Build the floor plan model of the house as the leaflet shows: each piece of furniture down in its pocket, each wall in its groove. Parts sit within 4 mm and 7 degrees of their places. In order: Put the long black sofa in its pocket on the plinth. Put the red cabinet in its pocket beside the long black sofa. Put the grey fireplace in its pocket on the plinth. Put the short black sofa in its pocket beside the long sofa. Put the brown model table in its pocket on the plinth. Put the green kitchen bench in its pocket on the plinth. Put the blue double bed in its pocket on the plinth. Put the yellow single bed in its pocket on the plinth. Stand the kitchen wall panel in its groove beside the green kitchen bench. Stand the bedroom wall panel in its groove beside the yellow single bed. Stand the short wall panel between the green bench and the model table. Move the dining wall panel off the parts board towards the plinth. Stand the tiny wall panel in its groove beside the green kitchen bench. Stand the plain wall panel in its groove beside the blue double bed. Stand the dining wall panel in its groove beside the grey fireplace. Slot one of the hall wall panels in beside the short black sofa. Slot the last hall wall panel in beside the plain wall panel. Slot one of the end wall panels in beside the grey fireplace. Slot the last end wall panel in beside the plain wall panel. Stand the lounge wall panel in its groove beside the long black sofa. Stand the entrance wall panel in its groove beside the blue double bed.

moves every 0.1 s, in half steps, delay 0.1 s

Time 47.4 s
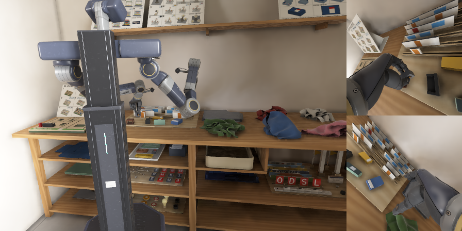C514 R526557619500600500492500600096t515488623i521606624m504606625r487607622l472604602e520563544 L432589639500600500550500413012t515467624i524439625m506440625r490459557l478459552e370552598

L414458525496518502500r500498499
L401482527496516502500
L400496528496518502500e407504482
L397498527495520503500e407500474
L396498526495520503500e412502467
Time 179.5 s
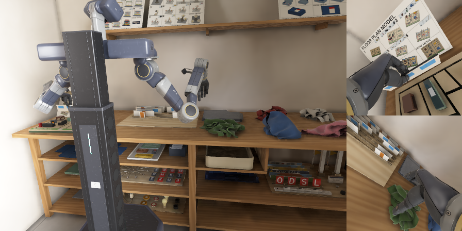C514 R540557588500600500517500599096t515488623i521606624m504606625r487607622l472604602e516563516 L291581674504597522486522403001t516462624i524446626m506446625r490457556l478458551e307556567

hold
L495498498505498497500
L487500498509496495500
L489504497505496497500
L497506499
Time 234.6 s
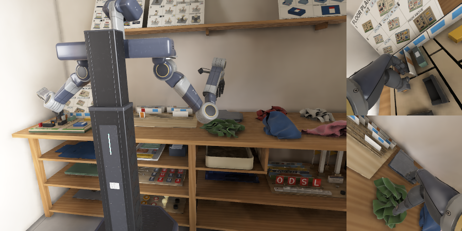C514 R564557585500600500517500598096t515488623i521606624m504606625r487607622l472604602e540563513 L281597649497600505497505400012t515467624i524440626m506440625r490459564l479461559e327553561

L499496498r500501501l500500501
L499484498
L504468500t500501500i500499500m500499501
L518450500
L535438502499502498500m500499500
L564450505e501504484
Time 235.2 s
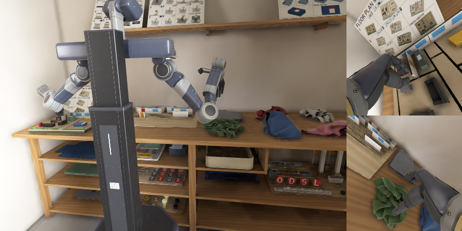C514 R564557585500600500517500598096t515488623i521606624m504606625r487607622l472604602e540563513 L283591649497600506497505400014t515468625i524439626m506439626r490460566l479461560e326552560

L589472510497502499500e510518481
L601490512497504499500e520528487
L604496513e523530492
L603498511500504500500e522528495
L602500509499504498500
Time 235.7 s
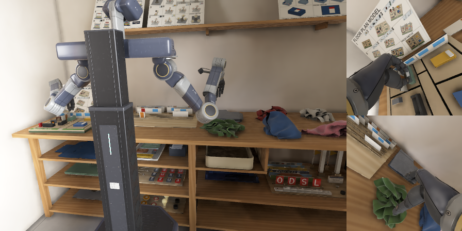C514 R564557585500600500517500598096t515488623i521606624m504606625r487607622l472604602e540563513 L306583652497600504494504400014t515468625i524438626m506438625r490460566l479461560e330557556

L601500512499504498500
L602500514499504498500
L601500512499504498500e518516513
L603500511e516512514
L600498510499504498500
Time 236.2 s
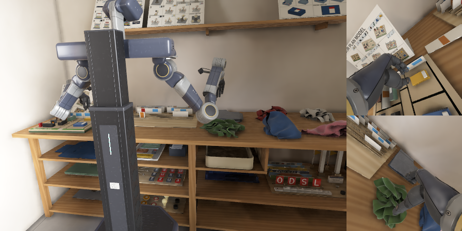C514 R564557585500600500517500598096t515488623i521606624m504606625r487607622l472604602e540563513 L335583656498600504491503401014t515468625i524438626m506438625r490460566l479461560e336564557

L601498512
L601500512500504500500
L603500511497504499500e515504533
L601500512e513498538
L601498512500504500500e518498543
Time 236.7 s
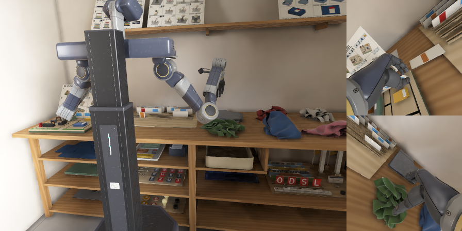C514 R564557585500600500517500598096t515488623i521606624m504606625r487607622l472604602e540563513 L364584659499600502487502401014t515468625i524438626m506438625r490460566l479461560e341566565

L600500510e520498546
L600498510499504498500
L601498512
L601498512500504500500
L600500510e533486557
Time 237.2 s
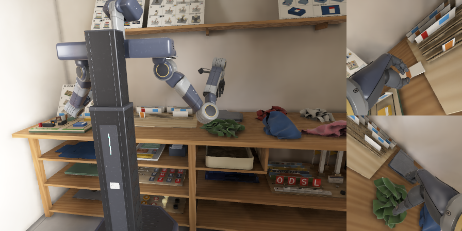C514 R564557585500600500517500598096t515488623i521606624m504606625r487607622l472604602e540563513 L396583663499600501484501401014t515468625i524438626m506438625r490460566l479461560e349565581

L601500512499502498500e535482558
L601498512499504498500e544482558
L599500511e549482553
L593504509501502497500e549484546
L583508508501502497500
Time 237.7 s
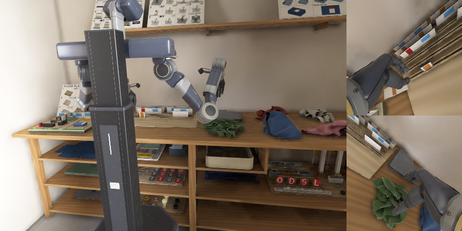C514 R564557585500600500517500598096t515488623i521606624m504606625r487607622l472604602e540563513 L424584666499600500481500402014t515468625i524438626m506438625r490460566l479461560e362559597

L556512507500502500500
L529514503500502500500
L511510499
hold
hold
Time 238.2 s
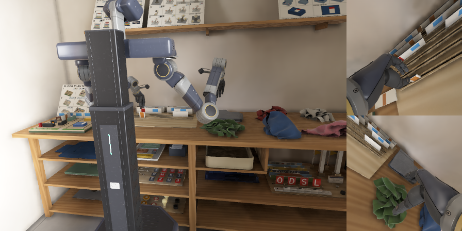C514 R564557585500600500517500598096t515488623i521606624m504606625r487607622l472604602e540563513 L435587668499600500480499402014t515468625i524438626m506438625r490460566l479461560e367559600

hold
hold
hold
L496500500
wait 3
L498520496
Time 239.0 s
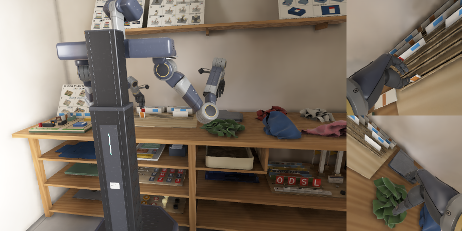C514 R564557585500600500517500598096t515488623i521606624m504606625r487607622l472604602e540563513 L435587668500600500480500402014t515468625i524438626m506438625r490460566l479461560e367559600

L498540496
L499542498502500499500
L499534498
L496528497
L497520499
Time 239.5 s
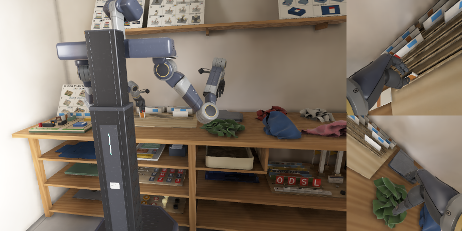C514 R564557585500600500517500598096t515488623i521606624m504606625r487607622l472604602e540563513 L435596668500600500480500402014t515468625i524438626m506438625r490460566l479461560e367562596

hold
hold
Lt500494500i500505500m500504500
Li500506500m500505500
Lt500494500i500506500m500505500
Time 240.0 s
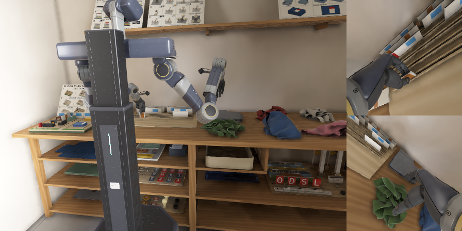C514 R564557585500600500517500598096t515488623i521606624m504606625r487607622l472604602e540563513 L435598668500600500480500402013t515467625i524439626m506439625r490460566l479461560e368563595

Lt500494500i500506500m500505500
Lt500499500i500502500m500505500
Lt500497499i500503499m500501500
Lt501489496i499505498m500503498r500500499l500500499
Lt502481493i498508497m500505496r500500497l501500497
